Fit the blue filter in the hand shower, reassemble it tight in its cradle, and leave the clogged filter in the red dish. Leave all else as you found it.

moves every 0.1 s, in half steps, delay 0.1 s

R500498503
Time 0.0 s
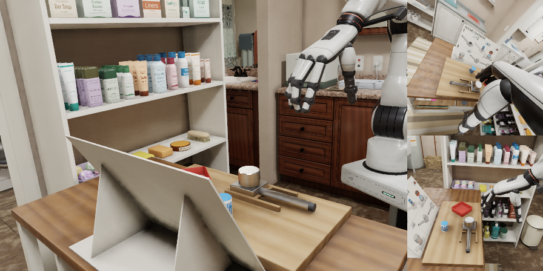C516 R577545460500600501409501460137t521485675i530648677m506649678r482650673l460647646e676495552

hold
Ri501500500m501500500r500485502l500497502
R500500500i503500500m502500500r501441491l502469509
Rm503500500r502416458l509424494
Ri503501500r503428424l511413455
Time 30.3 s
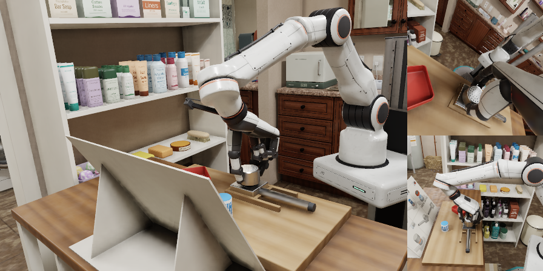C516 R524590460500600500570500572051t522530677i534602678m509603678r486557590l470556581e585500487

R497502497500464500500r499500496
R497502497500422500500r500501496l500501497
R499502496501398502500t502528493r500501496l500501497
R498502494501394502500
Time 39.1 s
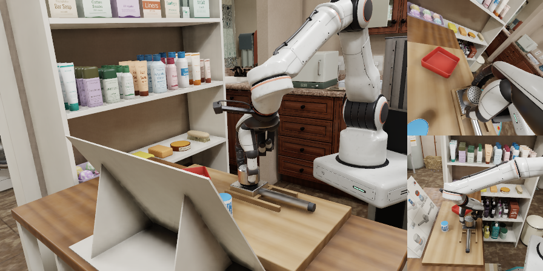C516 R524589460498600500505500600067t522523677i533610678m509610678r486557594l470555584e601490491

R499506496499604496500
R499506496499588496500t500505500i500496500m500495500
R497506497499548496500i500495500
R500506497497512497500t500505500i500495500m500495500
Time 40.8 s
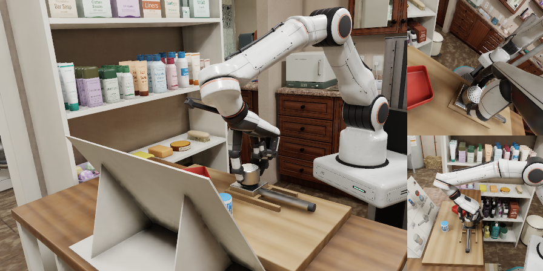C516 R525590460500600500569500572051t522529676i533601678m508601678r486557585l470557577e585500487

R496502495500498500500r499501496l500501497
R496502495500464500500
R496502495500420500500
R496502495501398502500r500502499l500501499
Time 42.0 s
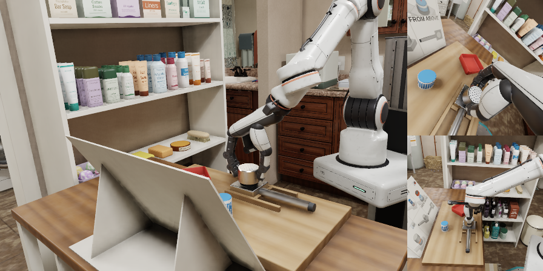C516 R524590460501600501418501558050t520529676i534601678m508601678r485561579l469560572e618481507

R499502493497428503500
R499502493497436503500t505528494i498487497
R500502494497442503500
R499502496498456501500
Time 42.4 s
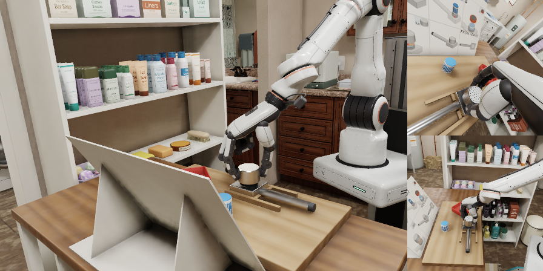C516 R524590460501600501400501501050t520530676i534601678m508601678r485561579l469560572e627479518

R496502495498468501500
R498502494498472501500
R498502494498472501500
R498502494497472500500
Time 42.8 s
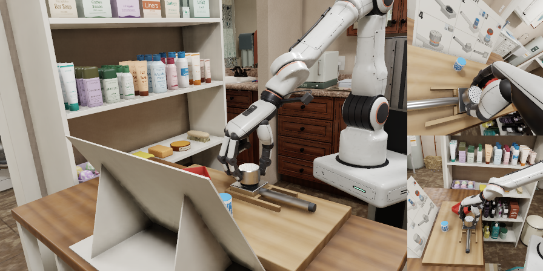C516 R524590460500600501404501472050t521529677i533601678m508601678r485561579l469560572e630479520

R496502495497472500500
R496502495498472501500
R498502494498472501500
R498502494500470500500
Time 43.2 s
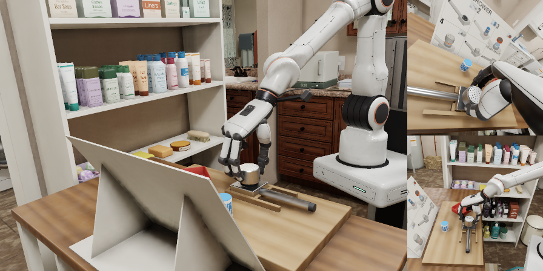C516 R524590460500600501413501451050t523529677i533601678m508600678r485561579l469560572e630479520

R498502494500470500500
R498502494499470498500
R498504494499470498500
R498504494497470500500
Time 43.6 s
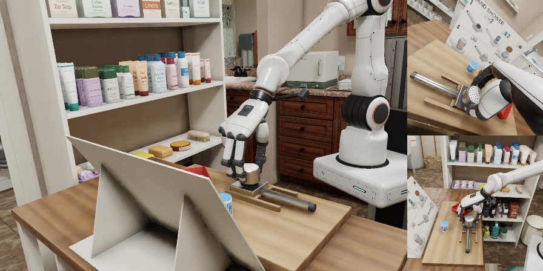C516 R524590460500600501427501432050t524529677i533601678m508600678r485561579l469560572e628479519

R499504496499464498500t500529493m500489496
R498504494499454498500
R498504494499444498500
R499504496499440498500
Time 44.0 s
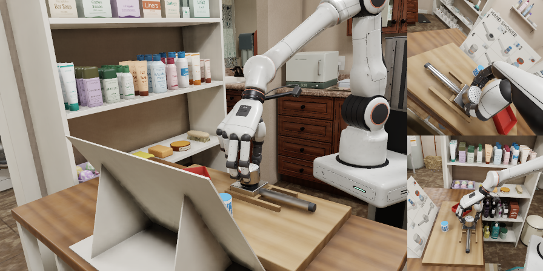C516 R524590460500600501450501414050t524529677i533601678m508600678r485561579l469560572e622480517

R497504497500430497500t499528493
R497504497500418497500
R496504495499406496500
R497504497500398494500
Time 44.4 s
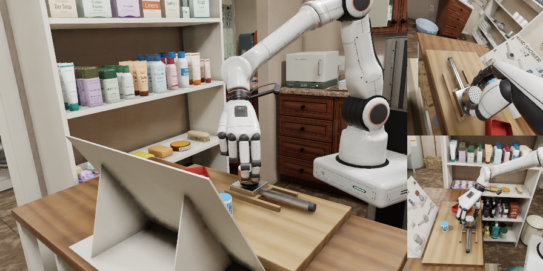C516 R524589460498600500511501401050t524529677i534601678m509600678r485561579l469560572e603484512

R497504497502396496500
R497506497502396496500t498528493
R496502495503420495500
R496498495506464495500
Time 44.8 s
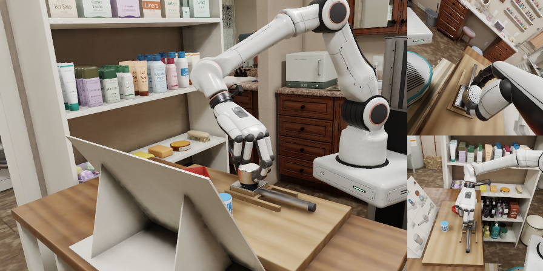C516 R524589460498600498573500431050t523530676i534601678m509601678r485561579l469560572e589491506

R497494497505492496500
R497492497
R499494496
hold
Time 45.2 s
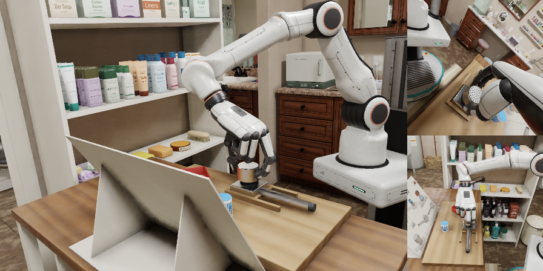C516 R524587460499600499583500444050t520530676i534601678m509602678r485561579l469560572e585494504

hold
R499502498
Rt502527494i498486497m500486496
hold
R499498498
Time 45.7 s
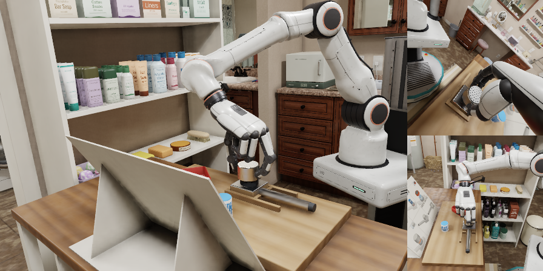C516 R524587460500600500583500444050t520530676i534601678m509601678r485561579l469560572e585494504

R500480500
R500460494
R499458469500508500500
R501470438502518499500t503527494
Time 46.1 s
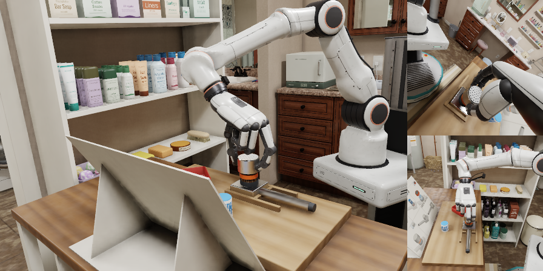C516 R524581459500600499582500443050t520530676i534601678m509601678r485561579l469560572e587493504

R501484419503522500500
R500496412500522500500
R501502409498520501500
R501504409498520501500
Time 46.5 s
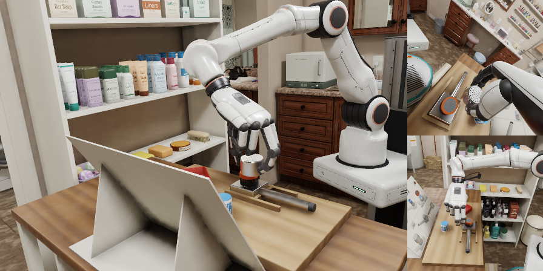C516 R525577442501600501572500431050t521530676i534601678m509601678r485561579l469560572e587493500

R501504409496522501500
R501508409496522501500
R500520418497522503500
R501534428497522503500
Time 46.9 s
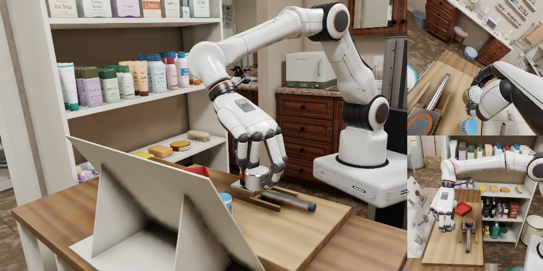C516 R525578423501600502560501420050t521530676i534601678m509601678r485561579l469560572e586496494

R499556456496522501500
R498570483496522501500
R497566497497522503500t504527494
R497548500497520503500
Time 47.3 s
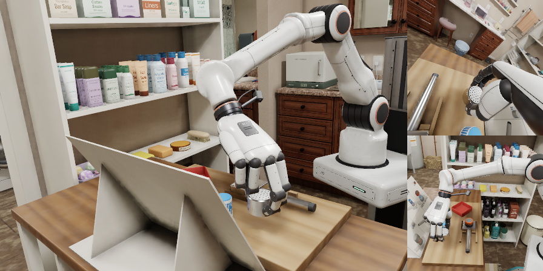C516 R525590415501600501546501411050t521530676i534601678m509601678r485561579l469560572e586497491

R497526500
R499512498
hold
hold
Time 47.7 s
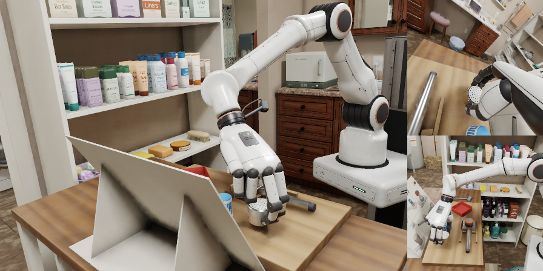C516 R525594415500600500540500408050t523530676i534601678m509601678r485561579l469560572e587496492

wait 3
R497506497
hold
Rt501527494
hold
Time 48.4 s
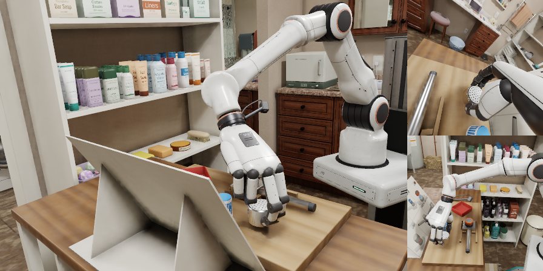C516 R525594415500600500540500409050t523530676i534601678m509601678r485561579l469560572e587496492

hold
R499518498
R500532497
R500532497
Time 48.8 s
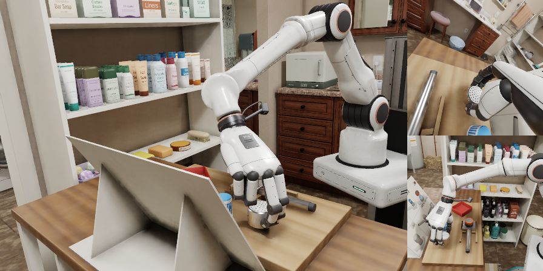C516 R525597415500600500540500409050t522530676i534601678m509601678r485561579l469560572e587496492

R499520496
R497510497
hold
hold
Rt500514498i499493499m500493499
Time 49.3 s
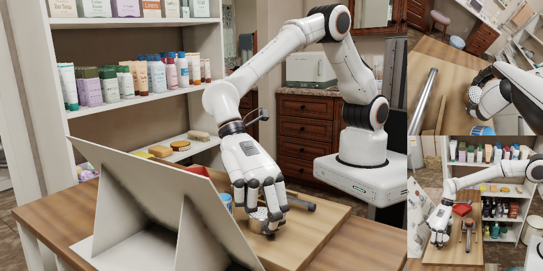C516 R525599415500600500540500408052t522529677i534602678m509601678r485561579l469560572e586497491

R497504497t499500500i500499500m500499500
Rt500499500i500501500m500501500
Rt500499500i500502500m500502500
Rt500499500i500502500m500502500
Rt500498500i500503500m500503500
Rt500492500i500508500m500509500r500498505l501497503
Rl500498504
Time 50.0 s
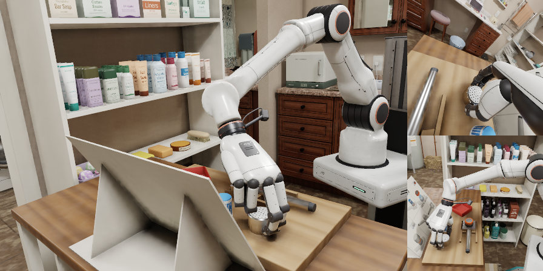C516 R525600415500600500540500409058t522526677i534605678m509605678r485561579l469560572e586497491

Rt500496500r500497510l501497508
Rl501499505
Rt499504500i500497500m500497500r500499509l501498508
R499490498t500506500i500498500r500500504l501499505
